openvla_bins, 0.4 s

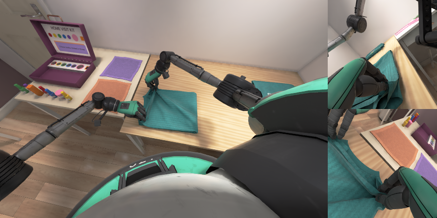R -62 -126 693, 11 53 84, -99 11 6, 0, tips 16 39 125, 23 50 125, 4 48 126, -13 47 121, -27 49 109. L -113 52 583, 48 49 73, -87 18 46, 0, tips 15 -44 125, 21 -55 127, 4 -48 126, -12 -47 122, -28 -49 109. Base. Head -20 56. Camera 574, 2 -52 -85

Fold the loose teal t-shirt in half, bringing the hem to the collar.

128 128 133 127 164 127 0 128 128 128 128 128 128 128 128 128 128 128 128 128 128 128 127 130 130 125 142 123 0 128 128 128 128 128 128 128 128 128 128 128 128 128 128 128 128 128 128 128 128
